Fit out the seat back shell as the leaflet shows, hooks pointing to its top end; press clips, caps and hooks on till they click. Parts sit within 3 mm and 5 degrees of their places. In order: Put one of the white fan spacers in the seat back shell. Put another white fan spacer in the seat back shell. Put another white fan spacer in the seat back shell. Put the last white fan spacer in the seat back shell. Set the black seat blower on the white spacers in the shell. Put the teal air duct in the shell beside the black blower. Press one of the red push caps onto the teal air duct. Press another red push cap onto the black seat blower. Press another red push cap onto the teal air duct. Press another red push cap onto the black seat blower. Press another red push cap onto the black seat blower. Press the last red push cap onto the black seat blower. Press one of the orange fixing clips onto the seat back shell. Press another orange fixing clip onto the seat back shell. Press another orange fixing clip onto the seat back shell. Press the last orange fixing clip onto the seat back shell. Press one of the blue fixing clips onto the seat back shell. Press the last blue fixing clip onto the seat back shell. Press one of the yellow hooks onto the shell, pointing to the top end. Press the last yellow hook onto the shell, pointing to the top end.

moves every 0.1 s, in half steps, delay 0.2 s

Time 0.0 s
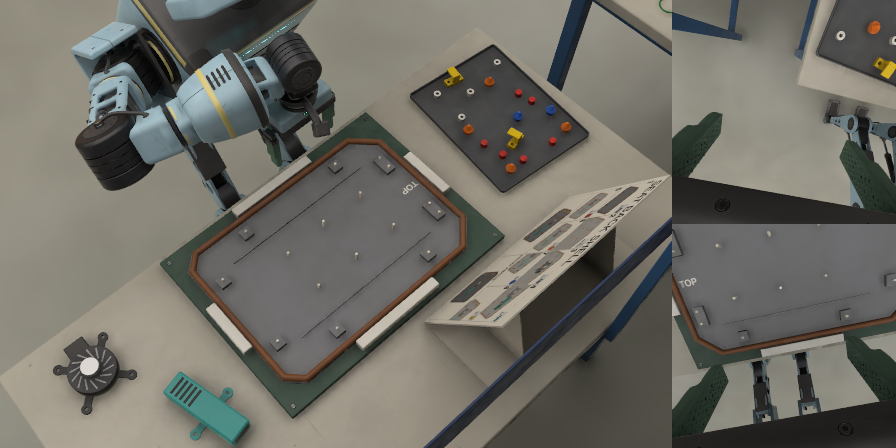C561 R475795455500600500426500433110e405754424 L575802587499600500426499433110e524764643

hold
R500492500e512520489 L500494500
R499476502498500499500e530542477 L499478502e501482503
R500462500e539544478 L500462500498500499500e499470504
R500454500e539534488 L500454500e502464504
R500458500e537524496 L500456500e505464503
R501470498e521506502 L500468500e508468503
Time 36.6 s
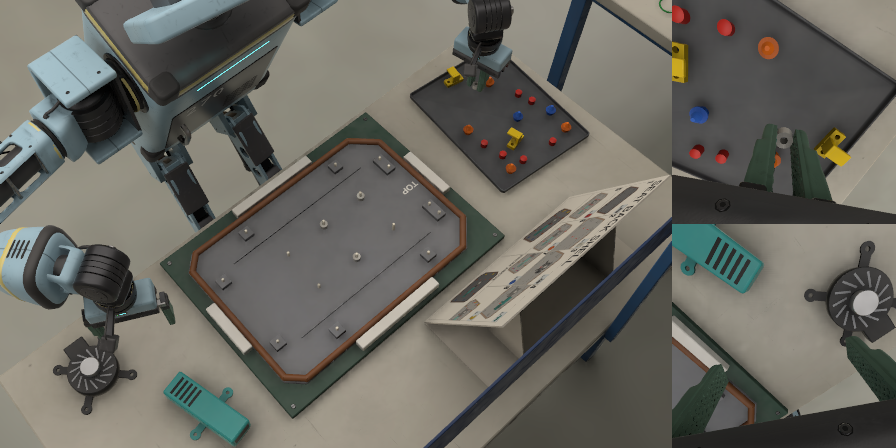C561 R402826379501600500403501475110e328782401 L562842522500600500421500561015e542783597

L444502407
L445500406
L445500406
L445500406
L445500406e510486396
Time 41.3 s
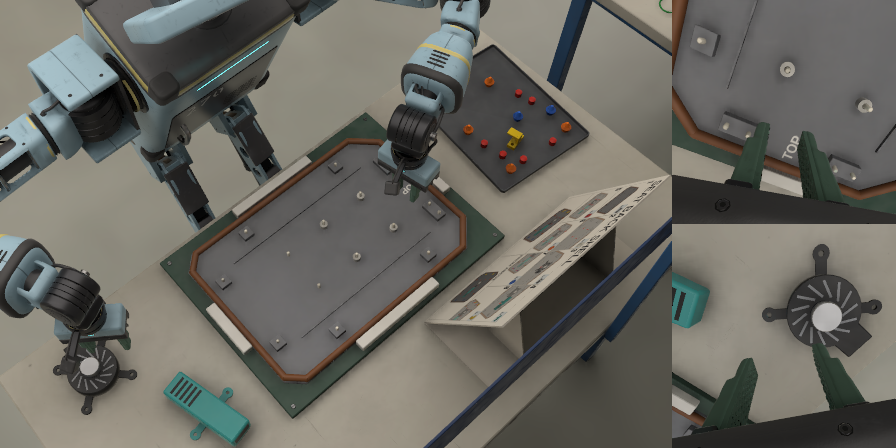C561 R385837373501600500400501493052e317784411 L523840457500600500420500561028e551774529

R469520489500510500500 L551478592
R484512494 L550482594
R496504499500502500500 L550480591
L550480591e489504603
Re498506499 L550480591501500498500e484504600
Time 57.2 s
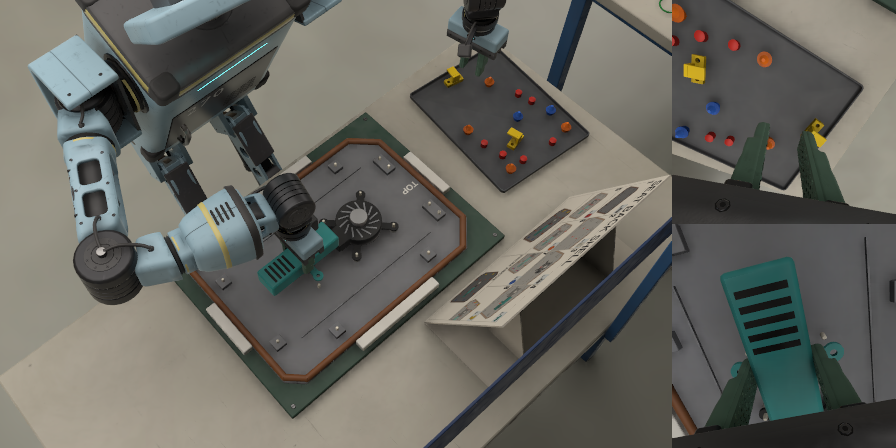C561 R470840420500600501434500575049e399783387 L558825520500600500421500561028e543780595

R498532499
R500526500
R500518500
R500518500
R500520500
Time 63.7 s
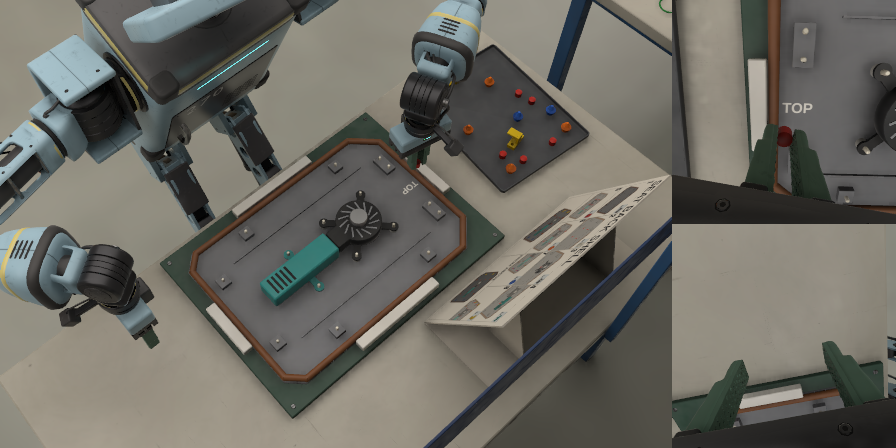C561 R403825379500600500434500575070e329782401 L528838471499600501413499450014e553772540

L406498439e462492405
L406500439499498502500e455496405
L406500439500496500500e450496409
L406500439e445500413
L406500439e439504416
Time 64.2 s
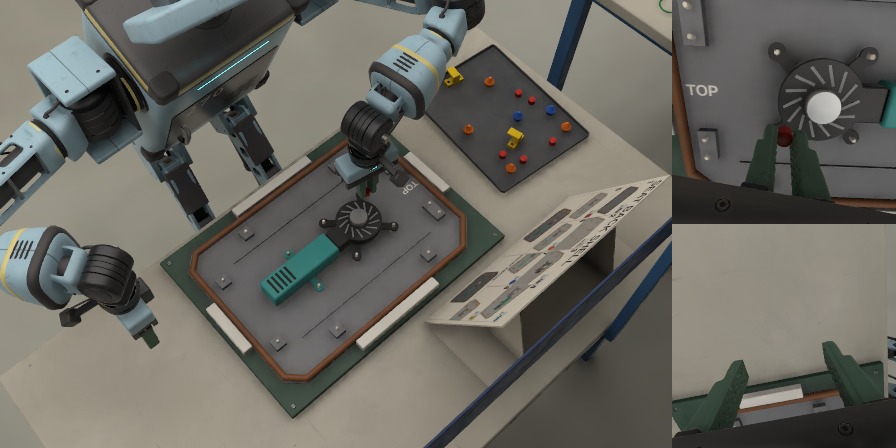C561 R403825379500600500434500575070e329782401 L500838453499600501414500448014e544770515

L407502441499498502500e436504423
L409504442e431508427
L416512446e429512433
L426522453498498499500e434518444
L450528467e456516466
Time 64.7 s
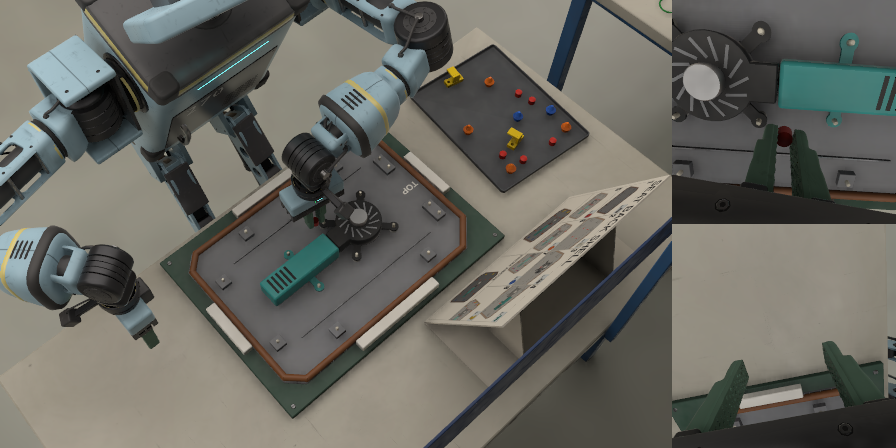C561 R403825379500600500434500575070e329782400 L475838436499600501416500446014e527771492

L475530483
L492518494
hold
L500500500
hold
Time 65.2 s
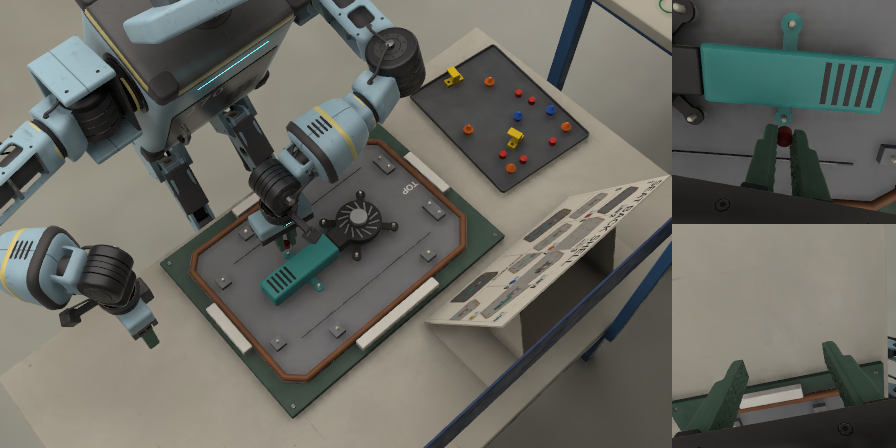C561 R403825379500600500434500575070e329782401 L463844429500600501416500445014e516775483

L500504500
L502514501502500501500
L502524501
L503528499
L501528498
L500522500
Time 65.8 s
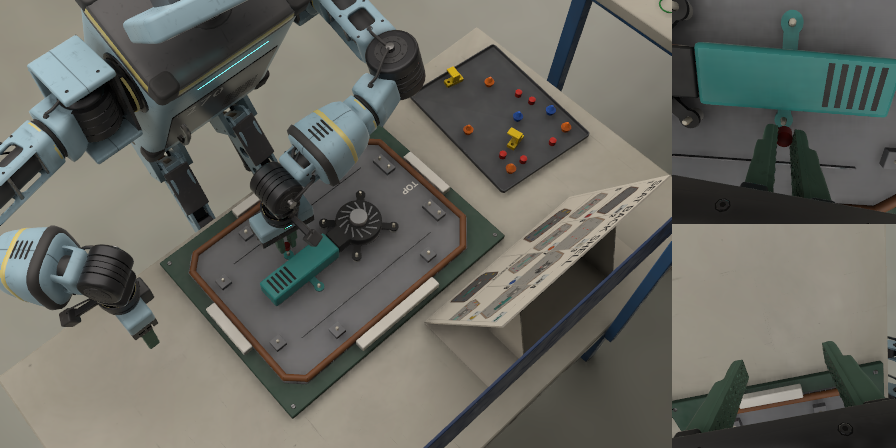C561 R403825379500600500434500575070e329782401 L463847429499600501416500445014e516777483

L500516500
L500518500
L500524500
L500524500
L500532500
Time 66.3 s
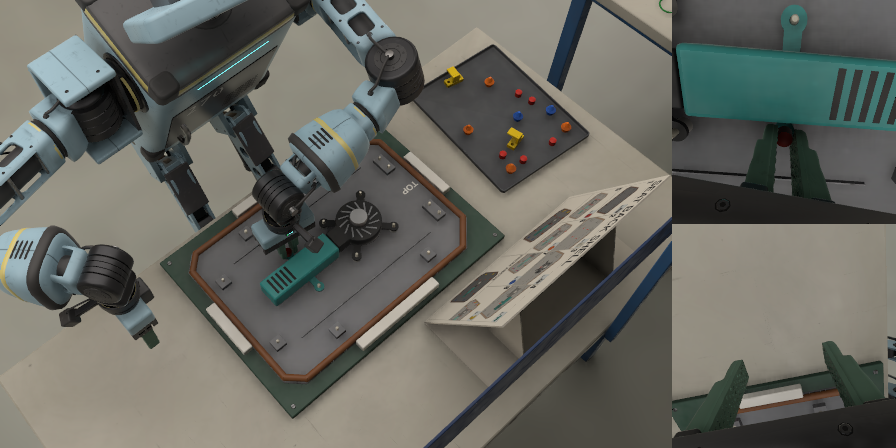C561 R403825379500600500434500575070e329782401 L463853429499600501416500446014e516780482

L500534500
hold
hold
hold
L500518500
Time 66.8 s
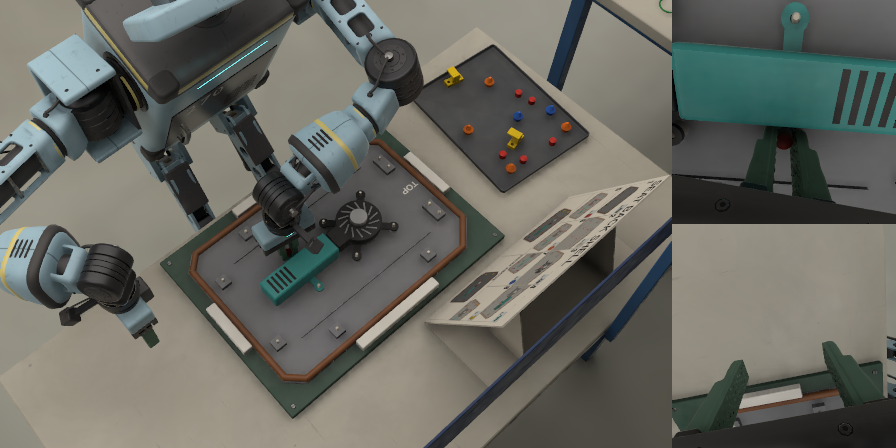C561 R403825379500600500434500575070e329782401 L463854429499600501416500445014e516781482

L500512500e498498499
L500504500
L500498500
L500496500
hold
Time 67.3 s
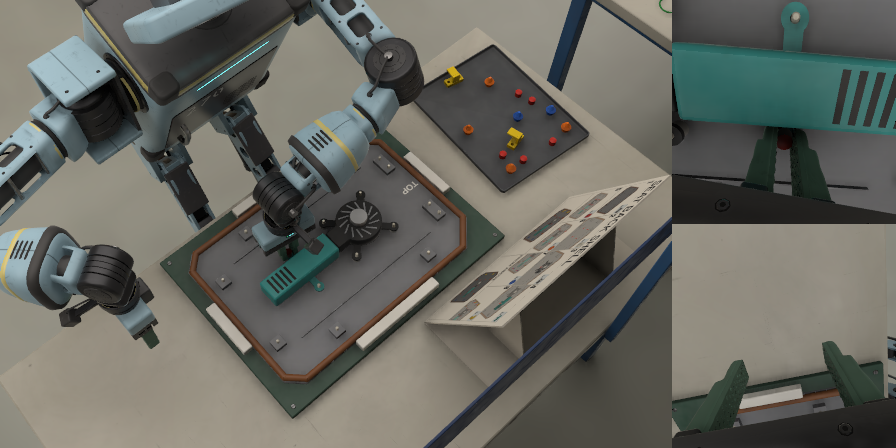C561 R403825379500600500434500575070e329782400 L463854429499600501416500445014e516781482

hold
L500496500500500500513
hold
hold
hold
L500488500
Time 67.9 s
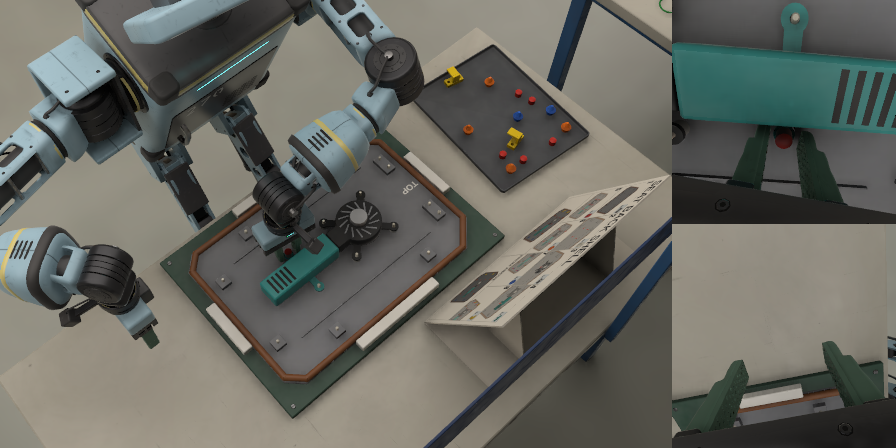C561 R403825379500600500434500575070e329782401 L463854429499600501416500445027e516780482

L500466500
L513446506500502500500
L535436516500504500500
L560444528500508500500
L581464537500512500500e561474553
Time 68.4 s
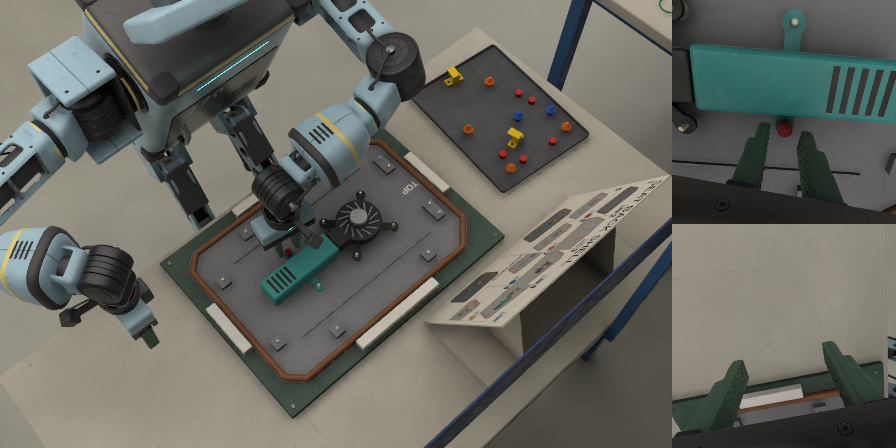C561 R403825378500600500434500575070e329782401 L464847429499600501416500446027e517777483

L595482542500514500500e568482564
L600494545500514500500e569494573
L601498546500514500500e562500573
L601502546501516498500e556506574
L603500545501516498500e551502578
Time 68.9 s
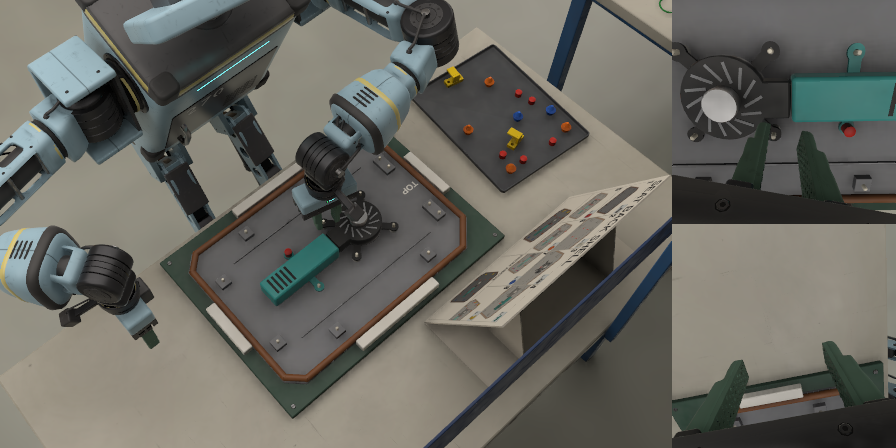C561 R403825378500600500434500575070e329782401 L483838438499600500411499454027e534771499

L601502546502514501500e546504579
L601500546500514500500e540504580
L600500545500516500500e532504574
L601500543501516498500
L603500545501514498500
